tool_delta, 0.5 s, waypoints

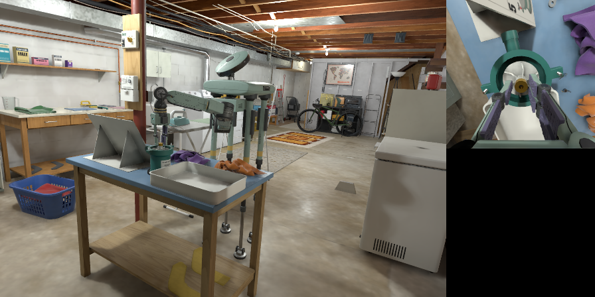R -309 309 1439, 0 100 0, 74 0 67, 31. Base. Camera 478, 1 22 97, 100 -5 0

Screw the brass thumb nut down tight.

R499501500500500360500 B500500500
